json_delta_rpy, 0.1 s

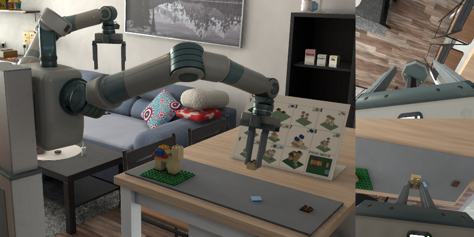R 424 -698 999, -26 -5 -97, 15 -99 1, 30. L 518 267 1204, 0 0 -100, 58 -82 0, 128. Base. Camera -783 -1595 1546, 67 70 -26, 73 -69 1

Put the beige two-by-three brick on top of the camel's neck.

{"right": {"position": {"x": -5.4, "y": 12.9, "z": 3.7}, "rotation": {"roll": 0.0, "pitch": 0.2, "yaw": -4.5}, "grip": 0.00}}
